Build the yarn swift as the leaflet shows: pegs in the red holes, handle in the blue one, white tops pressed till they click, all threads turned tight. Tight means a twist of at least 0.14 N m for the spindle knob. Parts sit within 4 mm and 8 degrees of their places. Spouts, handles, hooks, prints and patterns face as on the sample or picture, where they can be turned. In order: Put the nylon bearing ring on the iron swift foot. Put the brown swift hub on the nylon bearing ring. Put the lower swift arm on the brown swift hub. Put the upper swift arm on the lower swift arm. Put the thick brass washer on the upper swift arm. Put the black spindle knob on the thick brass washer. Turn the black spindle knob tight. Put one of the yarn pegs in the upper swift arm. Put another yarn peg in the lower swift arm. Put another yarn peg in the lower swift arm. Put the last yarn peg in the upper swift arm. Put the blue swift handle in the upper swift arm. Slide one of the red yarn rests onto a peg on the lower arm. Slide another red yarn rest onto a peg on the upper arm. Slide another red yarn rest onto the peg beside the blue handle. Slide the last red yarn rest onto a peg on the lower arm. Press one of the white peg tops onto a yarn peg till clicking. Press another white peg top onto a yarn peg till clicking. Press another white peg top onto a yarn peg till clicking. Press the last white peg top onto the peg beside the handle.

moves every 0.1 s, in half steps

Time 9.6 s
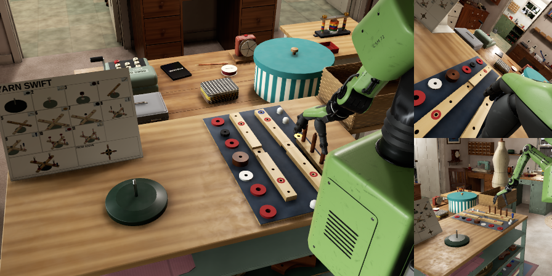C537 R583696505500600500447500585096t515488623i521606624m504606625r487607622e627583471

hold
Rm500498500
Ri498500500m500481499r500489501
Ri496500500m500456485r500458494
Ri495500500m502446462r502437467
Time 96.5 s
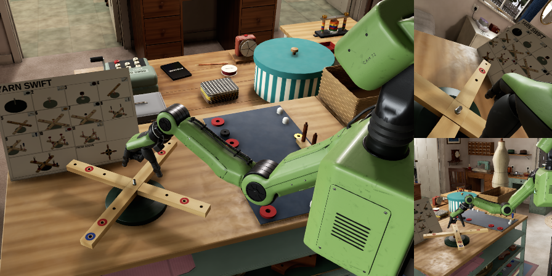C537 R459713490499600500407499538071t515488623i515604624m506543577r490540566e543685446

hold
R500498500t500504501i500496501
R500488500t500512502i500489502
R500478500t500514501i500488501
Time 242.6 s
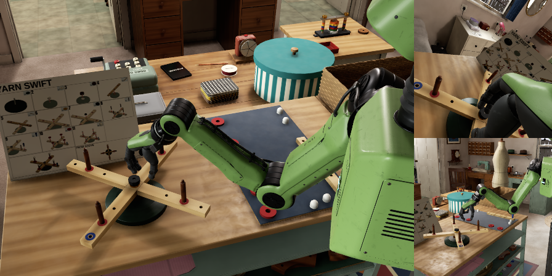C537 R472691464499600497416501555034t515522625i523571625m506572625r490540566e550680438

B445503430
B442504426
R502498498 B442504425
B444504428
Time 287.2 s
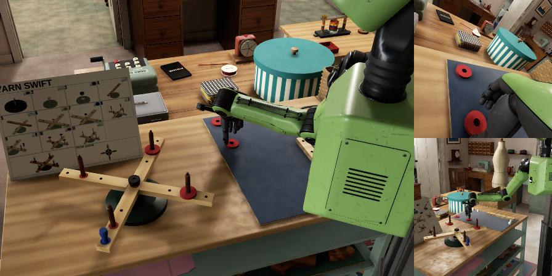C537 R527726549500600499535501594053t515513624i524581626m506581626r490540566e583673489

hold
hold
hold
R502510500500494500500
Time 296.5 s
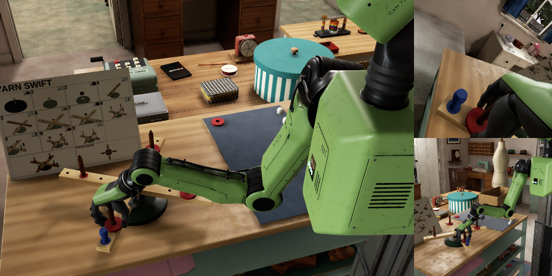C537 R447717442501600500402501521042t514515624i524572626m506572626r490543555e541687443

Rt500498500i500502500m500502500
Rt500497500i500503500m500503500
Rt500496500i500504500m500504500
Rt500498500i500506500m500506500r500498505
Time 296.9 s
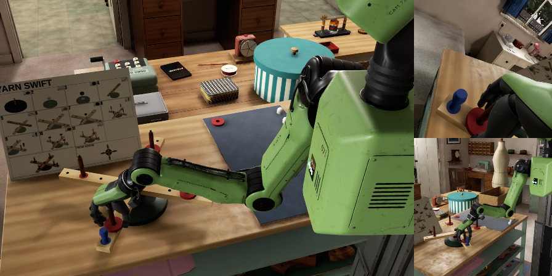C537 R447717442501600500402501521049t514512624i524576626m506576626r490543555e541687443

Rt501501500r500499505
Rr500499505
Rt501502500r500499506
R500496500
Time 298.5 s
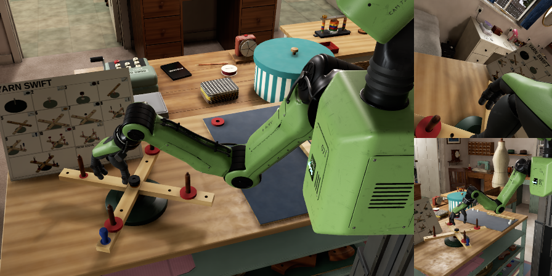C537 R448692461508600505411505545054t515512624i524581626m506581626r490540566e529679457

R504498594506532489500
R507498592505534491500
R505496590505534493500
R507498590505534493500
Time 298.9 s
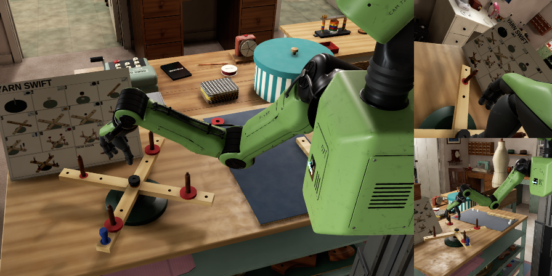C537 R449692480517598505425509566054t515512624i524581626m506581626r490540566e526673467

R507498590503534494500
R507496590503534496500
R505496588504534499500
R508496586502534500500
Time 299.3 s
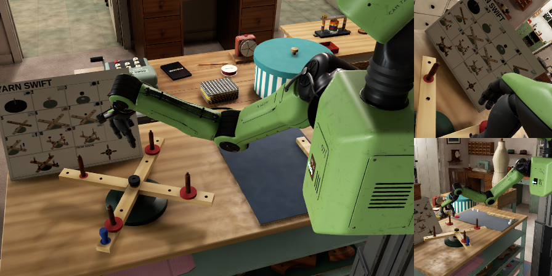C537 R450691500521598502445510583054t515512624i524581626m506581626r490540566e524666475

R510498586502534502500
R509496588503534505500
R509496588503534507500
R510496586503534508500
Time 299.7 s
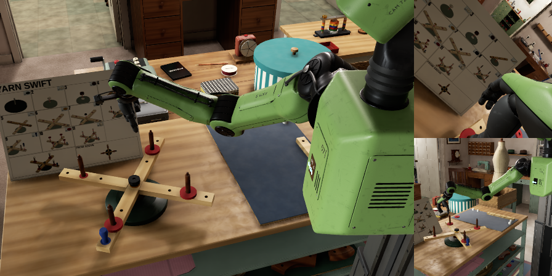C537 R452691519518598498469507595054t515512624i524581626m506581626r490540566e521658481

R510498584504532511500
R512498585506532515500
R512500587506530517500
R512508581506526517500
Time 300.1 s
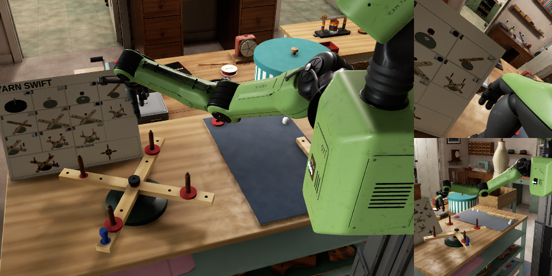C537 R453691538508600498492503600054t515512624i524581626m506581626r490540566e520651486

R509528560506516515500
R505544533505506509500
R502532512501502504500
hold
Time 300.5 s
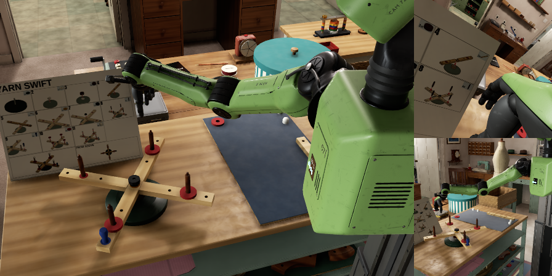C537 R454697547500600500500500600054t515512624i524581626m506581626r490540566e521650488

hold
hold
B500500499
B500500491
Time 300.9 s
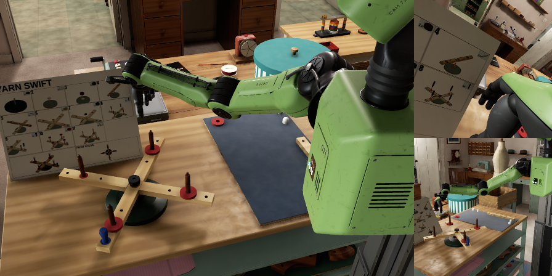C537 R454697547500600500500500600054t515512624i524581626m506581626r490540566e521650488

B500500475
R504500503 B500500458
B500500445
R503500505 B500500437
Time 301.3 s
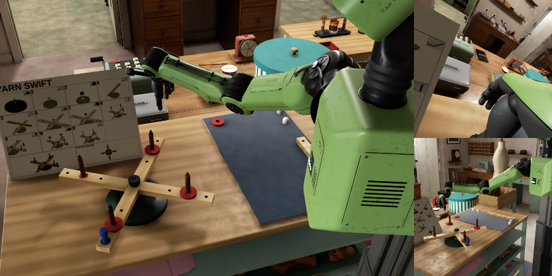C537 R473697561500600500512500599054t515512624i524581626m506581626r490540566e533651494

B500500434
B500500437
B500500445
B500500457
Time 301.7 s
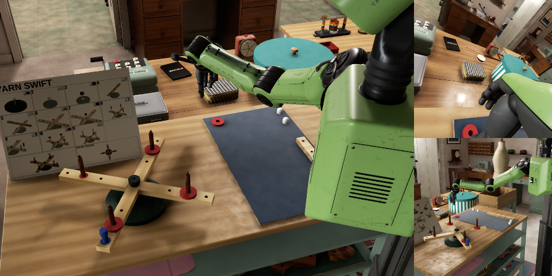C537 R508698579500600500530500595054t515512624i524581626m506581626r490540566e553650503

B500500473
R498498498
R495498495
hold
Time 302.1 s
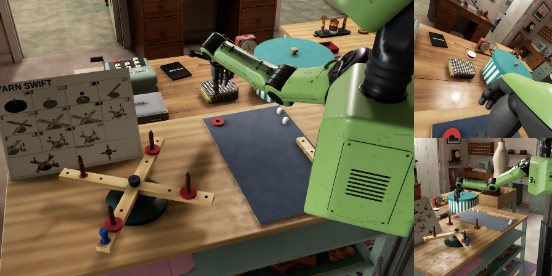C537 R517697583500600500535500594054t515512624i524581626m506581626r490540566e559650504

hold
hold
hold
R500504500
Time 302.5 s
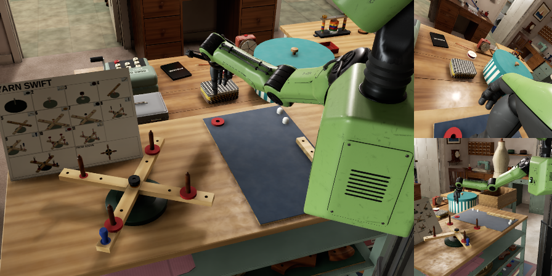C537 R516697582500600500534500594054t515512624i524581626m506581626r490540566e559650504

R498516498e500516500
R498530498e500532500
R500542500e500542500
R500552502e498544500
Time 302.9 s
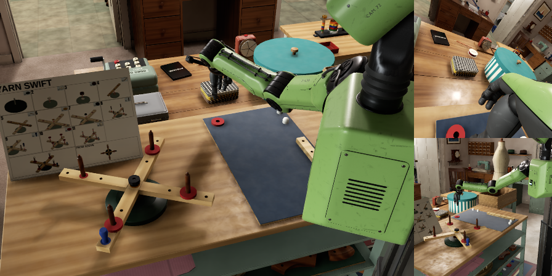C537 R516704582500600500534500594054t515512624i524581626m506581626r490540566e559656504

R500552500e498544500
R498546498e500542500
R498540500e500540500
R500540500e500542500
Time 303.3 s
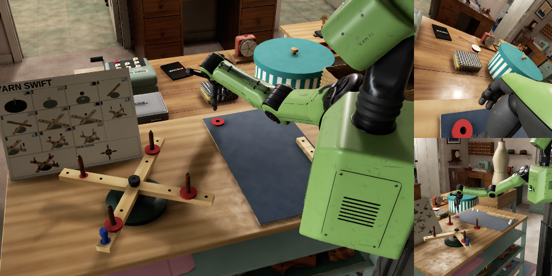C537 R516714582500600500534501594054t515512624i524581626m506581626r490540566e559666504

R500542500e500542500
R500542500e500542500
R500540500e500542500
R500532500e500540502
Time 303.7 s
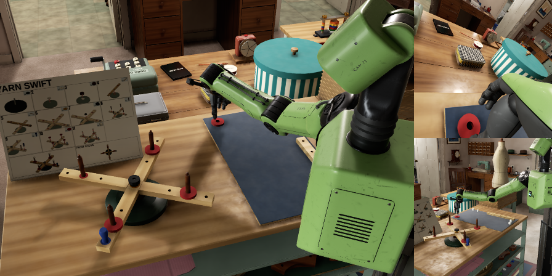C537 R516724582500600500534500594054t515512624i524581626m506581626r490540566e559676504

R500520500e500530502
hold
hold
hold
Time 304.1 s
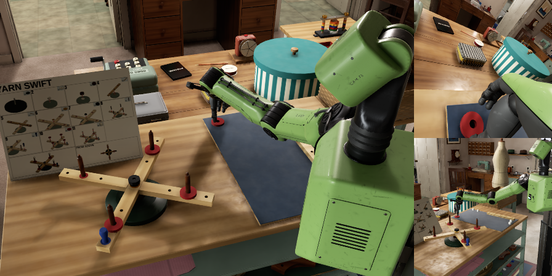C537 R516726582500600500534500594054t515512624i524581626m506581626r490540566e559679504

hold
hold
R498522498500496500500
R498542498500494500500
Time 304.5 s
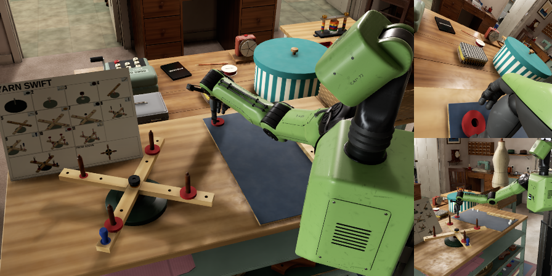C537 R516729582500600500533500595054t515512624i524581626m506581626r490540566e559680504

R500542498500494500500
R500528500500494500500
R500514500
hold
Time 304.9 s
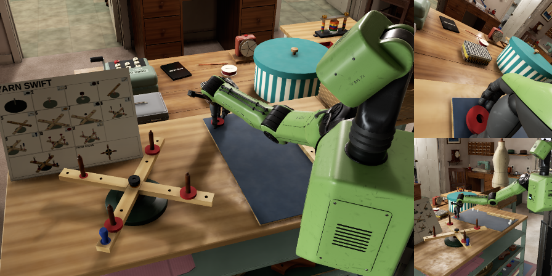C537 R516733582500600501530500596053t515513624i524581626m506581625r490540566e559681503

Rm501501500
Rt500504500i500496500m501496500
Rt500512500i500488500m500488500
Rm500488500
R498512498t500504500i499498500m500499500
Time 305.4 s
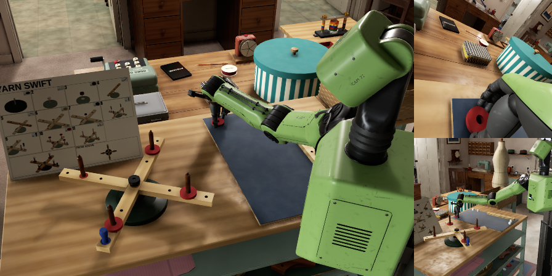C537 R516733583500600501530500595043t515516625i524575626m506574626r490540566e559681503

Rt501505499i499499499m500500499r500500499
Rt501509499i499498499m500498499r500500497
Rt501508499m500496499
Rt502509499i500495499m500494499r500500497
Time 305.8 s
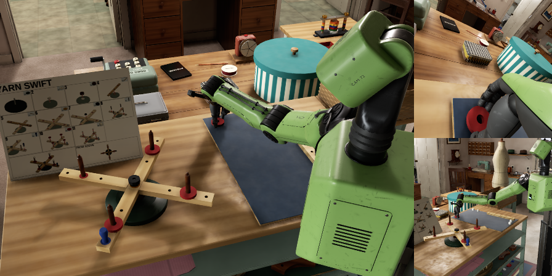C537 R516733582500600500530500596043t514517625i524575626m506575625r490540564e558681503

Rr500500497
hold
Rt502510499i499496500r500500497
R502510498
